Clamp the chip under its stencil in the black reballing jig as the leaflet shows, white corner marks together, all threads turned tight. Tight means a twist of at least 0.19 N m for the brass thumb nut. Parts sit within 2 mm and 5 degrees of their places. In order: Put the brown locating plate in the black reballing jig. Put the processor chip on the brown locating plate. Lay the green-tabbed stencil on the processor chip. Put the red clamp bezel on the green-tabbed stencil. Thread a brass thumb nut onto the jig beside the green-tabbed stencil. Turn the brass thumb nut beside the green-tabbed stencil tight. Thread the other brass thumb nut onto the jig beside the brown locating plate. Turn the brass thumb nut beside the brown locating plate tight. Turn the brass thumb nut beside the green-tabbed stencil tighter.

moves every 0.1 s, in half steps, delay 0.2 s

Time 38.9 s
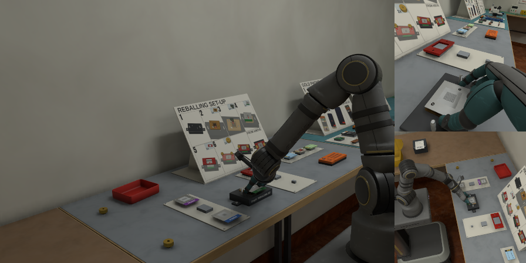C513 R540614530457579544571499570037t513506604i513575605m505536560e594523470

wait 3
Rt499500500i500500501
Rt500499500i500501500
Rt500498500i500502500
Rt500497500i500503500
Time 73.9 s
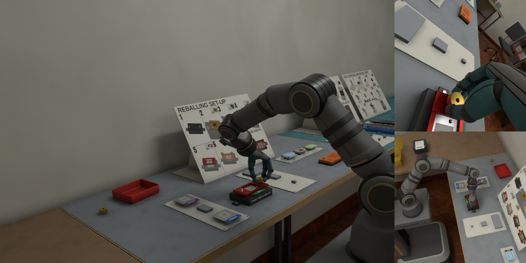C513 R546610541500600501598500521018t512523605i518553606m503554605e565537473

R501500498499646502500
R501500498498644503500
R500500500499624502500
R500500500496584502500
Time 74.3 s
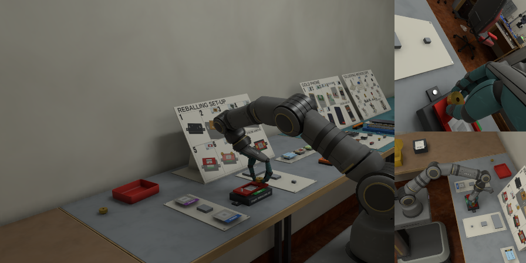C513 R547610541501600501588500453017t511524604i519553606m504554605e561547482

hold
Rt504517495i498488496m500495498
hold
hold
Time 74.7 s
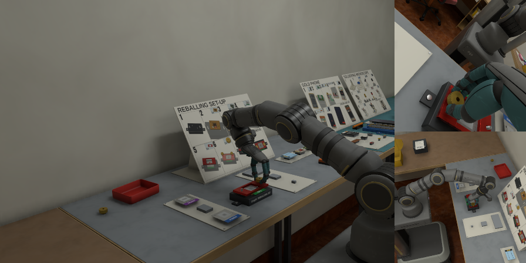C513 R547610541501600500558499419017t512524604i519553606m504555605e563554491

R500500500502494501500t503514496i499490497m500496499
R500500500502486501500t501505499i500496499m500499500
R500498500500470500500t499500500i501500500m500501500
R499498502500450500500t499499500i500501500m500501500
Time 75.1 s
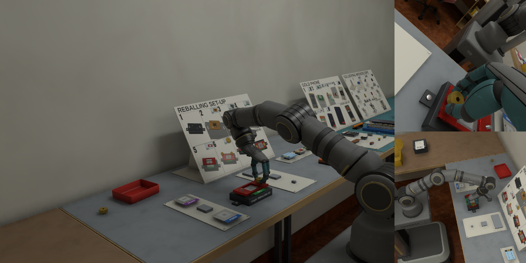C513 R547610541500600500559500419018t513524604i518554606m503554605e563554491

R499494502500418500500t499498500i500502500m500502500
R499490502500390500500t499498500i500502500m500503500
R499484502500368500500t499495500i500505500m500505500
R500482500501358498500t500495500i500507499m500506500
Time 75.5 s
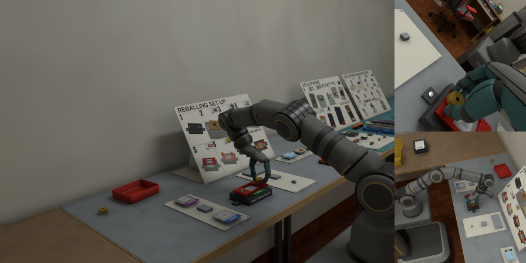C513 R546610541500600500580500440022t513522605i518557606m503557606e562552488

R500480500501354498500i499505499m500503500
R500482500501352498500i499502499
R498486499500352500500i500499500
R498492499500352500500i500499500
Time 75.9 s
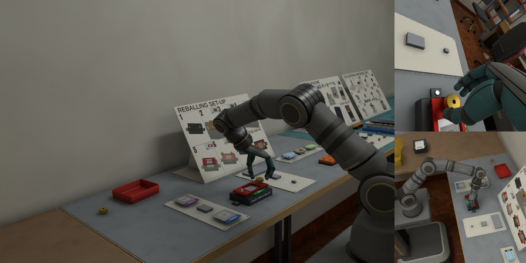C513 R547608541500600500599500511033t513517605i518563605m503562605e562540475

R498498499500354500500
R498500499500354500500
R497500498500356500500
R499500497502360501500
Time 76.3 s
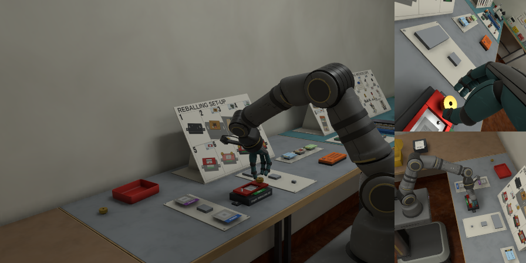C513 R546606541500600499561500579032t513517605i518562605m503561605e575527464

R499500497502374501500
R501498498502392501500
R502498501502410501500
R502496504501422503500
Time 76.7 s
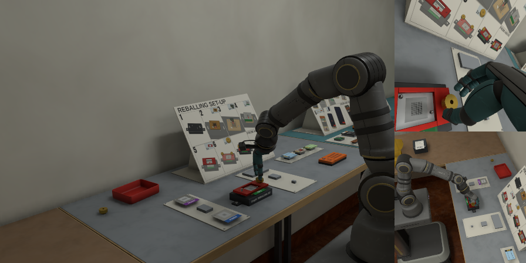C513 R546607540501600499484501599033t513517605i518562605m503561605e591521459

R502498504501428503500
R502498504502428501500
R501498503502424501500
R499498502502416501500
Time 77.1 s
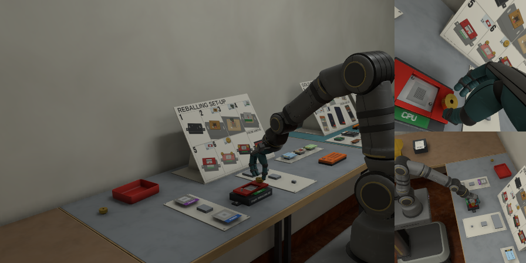C513 R546607540500600499446501584033t513517605i518562605m503561605e595521460

R499496502499396502500
R498496503501378503500
R498498503501362503500
R499498502501356503500
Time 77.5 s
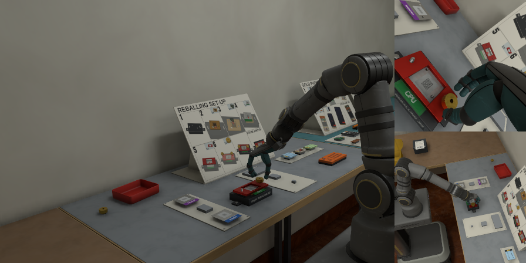C513 R546607540501600499416501554033t513517605i518562605m503561605e595521464

R502500501499354502500
R503500499499354502500
R504502501498354499500
R504504501498354499500
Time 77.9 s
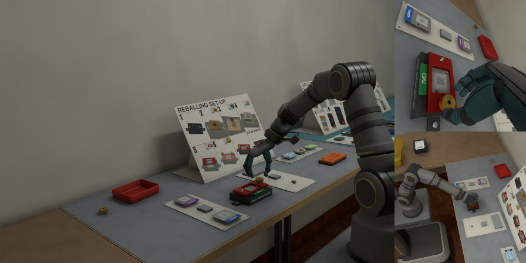C513 R546606540500600501402500480033t513517605i518562605m503561605e593527478

R504508501498354499500
R502512501498354499500
R502514501498354499500
R502516501501358498500
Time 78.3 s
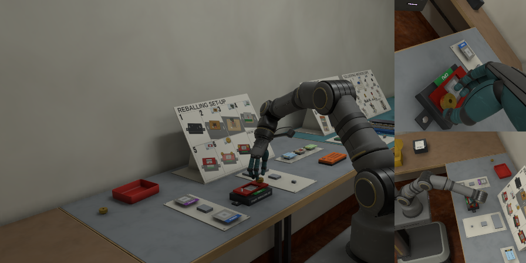C513 R546607540500600500447500415033t513517605i518562605m503561605e588539493

R500514500501378498500
R500512500501400498500
R499508502499418497500
R500508500499428497500e494514505
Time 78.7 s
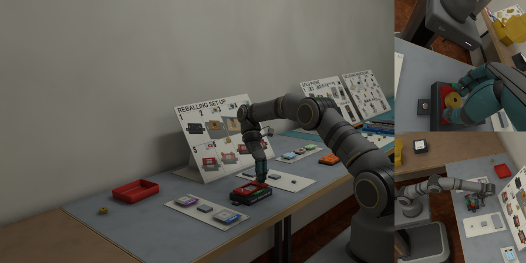C513 R547609541499600500518500402033t513517605i518562605m503561605e579550499

R499506502501448498500e508510510
hold
hold
R500498500500496500500
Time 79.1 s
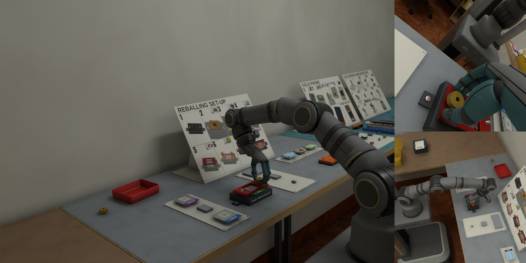C513 R547611541500600500553500416033t513517605i518562605m503561605e577553500

hold
hold
hold
hold
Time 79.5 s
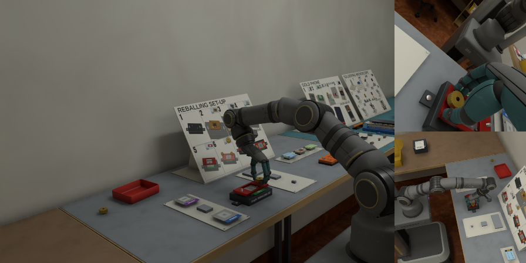C513 R547610541500600500555500417033t513517605i518562605m503561605e577553500

Rt500503500i500498500m500497500
Rt500506500i500492500m500495500
Ri500495500m500495500
Rt500505500i500495500m500494500
Rt500505500i500499500m500494500
Rt500502500
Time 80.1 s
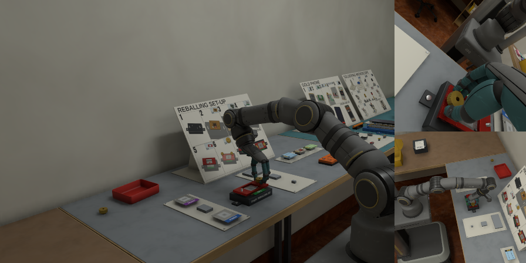C513 R547610541500600500555500416022t513522605i518557606m503556606e577553500

Rt500506499i500495499m500498499
Rt501512496i500491497m501497497
R500500500500502500500
R500500500500520500500t501514496i499490497m500494498
R500498500500544500500
R500498500500580500500m500494499
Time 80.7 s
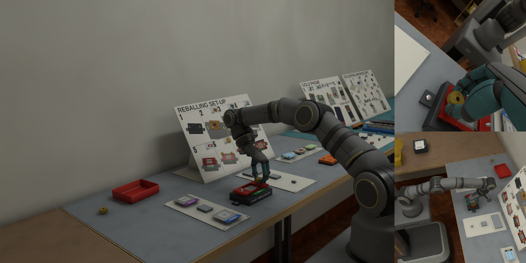C513 R547611541500600500553500415018t513524604i518555605m504555605e578553500

R500500500500610500500
R500500500500630500500
R500500500500640500500t501514496
R498500499499644502500t501516495i499489497m500494498
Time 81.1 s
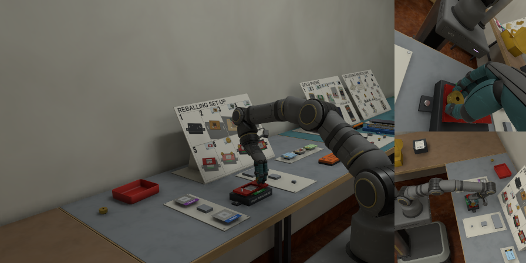C513 R547611541500600500515500401018t513524604i518555605m503554606e581553502

R498498499499646502500t501517494i499488496m500493497
R497498501499648502500t501518494i499487496
R497498501500646500500
R499498502500646500500m501495498
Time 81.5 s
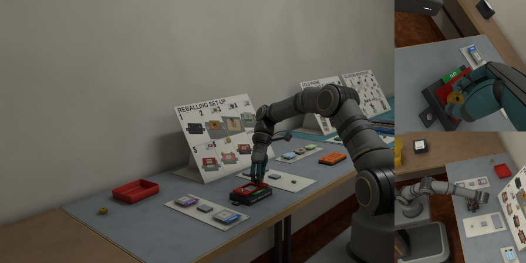C513 R547611540500600500441500419017t513524605i517554605m503553605e592543498

R499498502502646501500
R498500503502646501500
R501500503502644501500
R501500503500630500500
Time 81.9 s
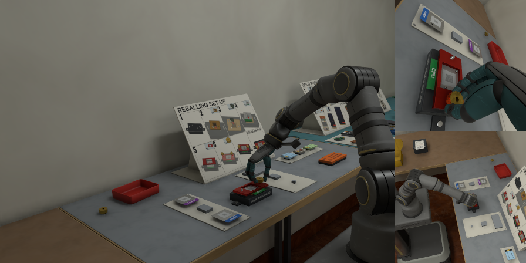C513 R546611540500600500401500486017t514523605i517553605m503553605e598530484

R501498503502612501500i500490497
R501498503502590501500
R501498503502572501500
R501500503500558500500
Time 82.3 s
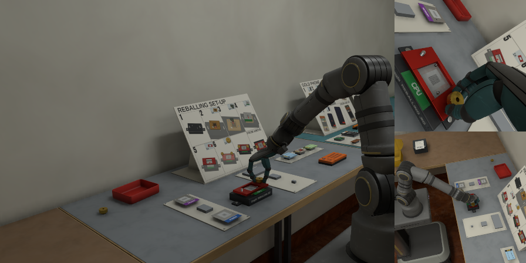C513 R546611540500600500415501553018t513523605i518554605m503553605e597523470

R501500503500550500500
R499500502500546500500
R499500502500544500500
R499500502500544500500
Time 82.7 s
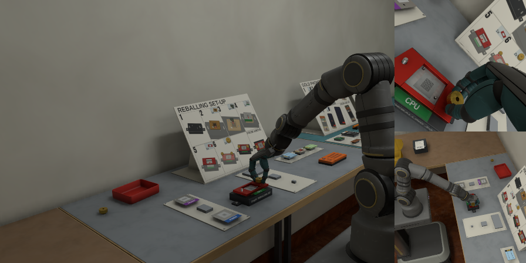C513 R546611540500600500437500578017t513524604i518554605m504553605e596521464

R501500503500546500500
R501500503500546500500
R501500503500546500500
R501500503500548500500
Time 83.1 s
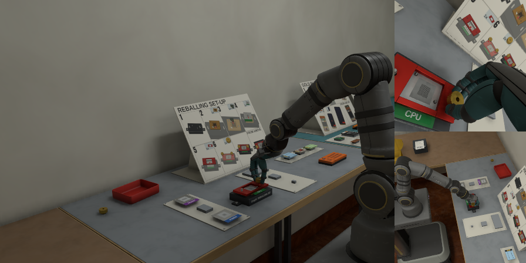C513 R546611540500600500458501591017t512524604i518554605m503553605e594521462

R499498504502552501500
R499498504502564501500
R499498504502578501500
R501500503500602500500
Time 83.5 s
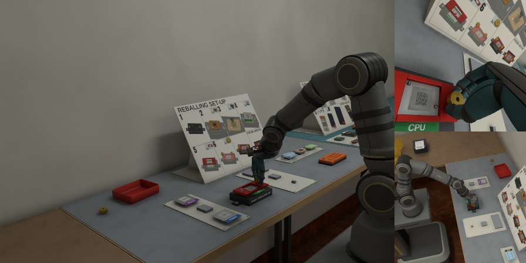C513 R546611540500600499483501598017t512524604i518554605m503553605e591521460

R502500504501622498500
R502500504501636498500
R502500504501644498500
R501500503500646500500
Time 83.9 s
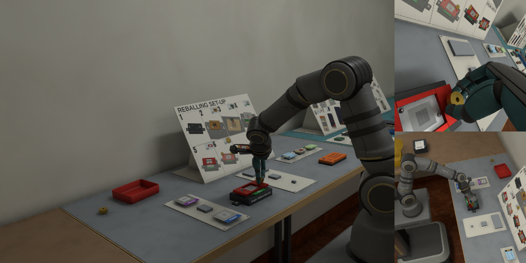C513 R546611541500600500536500593018t512523605i518553605m504553605e583523462

R502500501500646500500t504520494
R502500501500646500500
R502500501499646502500
R500500500499646502500
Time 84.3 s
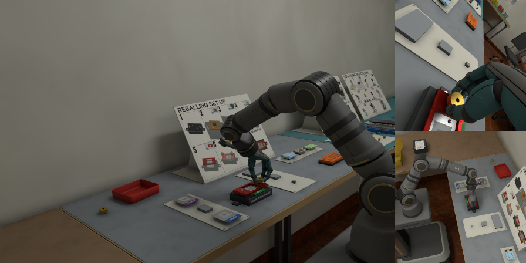C513 R546611541500600501592500540018t512523605i518553605m503553605e568532468

R500500500499646502500
R500500500499646502500
R500500500496642502500
R502500501496606502500
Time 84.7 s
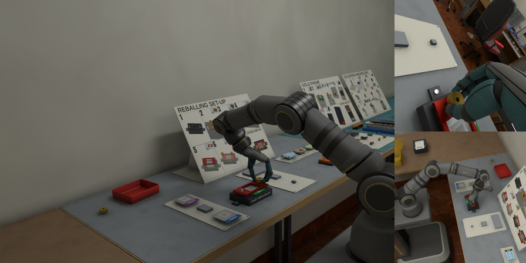C513 R547611541501600502593500462017t512524605i518554605m503554605e561546480

R502500501496562502500
R500500500498526503500i499488496
hold
hold
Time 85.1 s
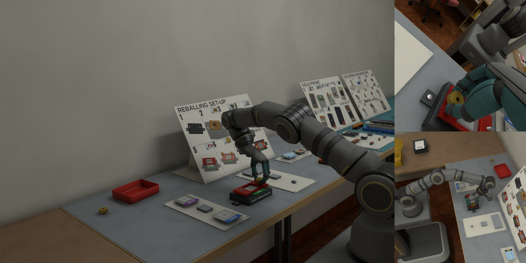C513 R547611541501600500559499419017t513524605i518554605m503554605e563554491

hold
R500498500500494500500t502510497i499493498m500496499
R502496501500486500500t500501500i500499500m500499500
R500492500500470500500t500499500i500501500m500501500
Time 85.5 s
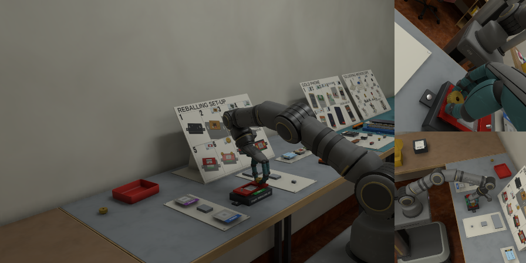C513 R547611541500600500558500418017t513524605i518554605m503554605e563554491

R501488503500450500500t500499500i500501500m500502500
R499482502500418500500t500498500i500502500m500502500
R499476502500386500500t500498500i500502500m500503500
R500470500500364500500t500493499i500508499m500508499
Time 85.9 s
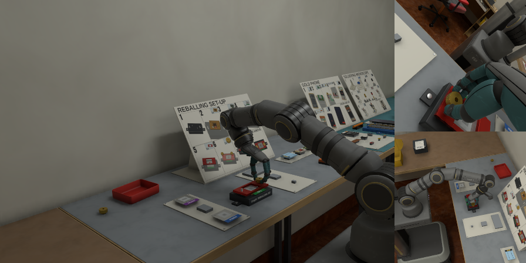C513 R547610541500600500571500430022t513522605i518556606m503556606e562553489

R494470498500356500500t500492499
R467476492500368500500i500506500
R432486482501382498500t499497500
R396494475501384498500
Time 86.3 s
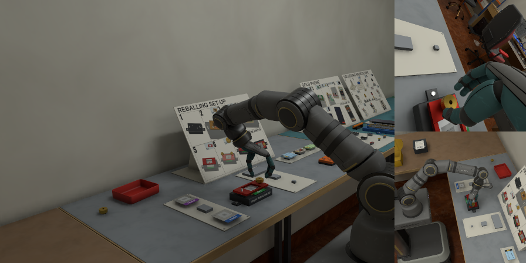C513 R546606541499600500600501492035t513516604i518563605m503563605e561543478

R376498468501380498500
R367498467500372500500
R364496465500368500500
R361496465500366500500
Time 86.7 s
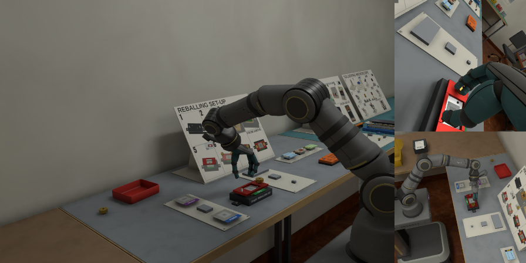C513 R531604537500600500584500554039t512514604i518565606m503565605e563536468

R360498464500366500500
R360498464501366503500
R361498465501366503500
R361496465501366503500
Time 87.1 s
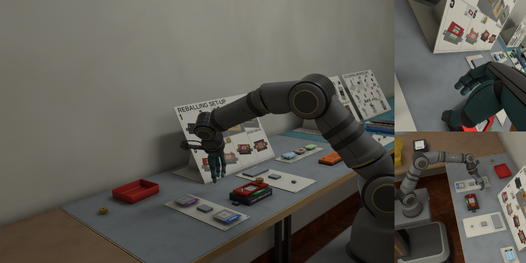C513 R509604532501600500526500596038t512514604i518565606m503565605e565533463

R363498466499366502500
R363498466499366502500
R362498468498366503500
R362496468499366504500
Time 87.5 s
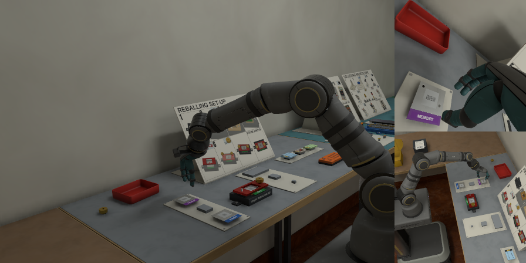C513 R487604526502600500455501589038t512514604i518565606m503565605e566533465

R367494471499370504500
R388492479498394506500
R413494486497420505500
R441498494497446505500
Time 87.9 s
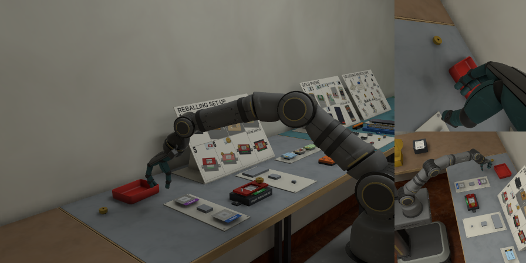C513 R465604520502600501407502537038t512514604i518565606m503565605e562543479

R466502496498468503500
hold
hold
hold
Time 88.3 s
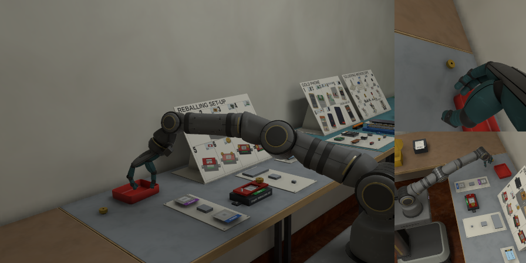C513 R455604518500600501400500507038t512514604i518565606m503565605e551563484

R502498501
hold
hold
hold
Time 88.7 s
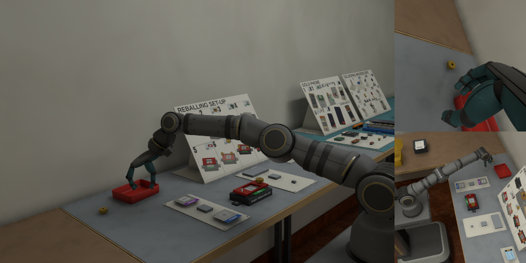C513 R455604518500600500400500506038t512514604i518565606m503565605e550566483

hold
B504506499
B513517499
B523530500
B530539500
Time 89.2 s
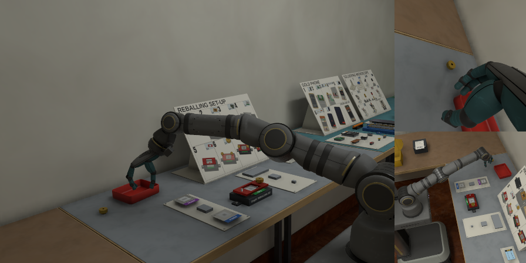C513 R455603518500600500400500506038t512514604i518565606m503565605e550565483

B533543500
B531541500
B525533500
B515520500
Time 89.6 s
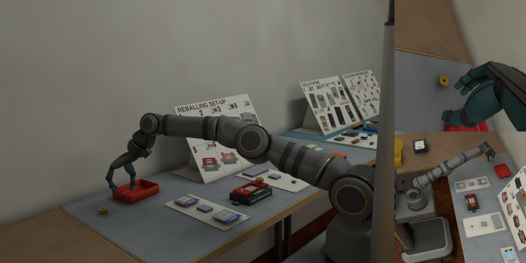C513 R437604516500600500400500506038t512514604i518565606m503565605e533565481

hold
hold
hold
hold
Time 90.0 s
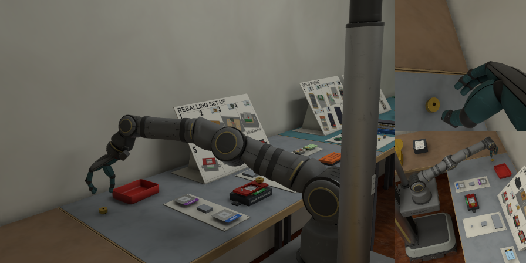C513 R425604515500600500400500506038t512514604i518565606m503565605e521565480

hold
hold
R496534495
R492566490
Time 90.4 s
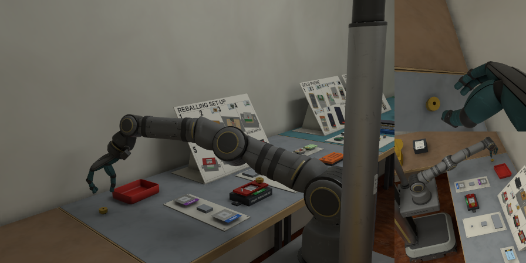C513 R426604515500600500400500506038t512514604i518565606m503565605e521565480

R492590490498500499500
R496588492
R499562497
hold
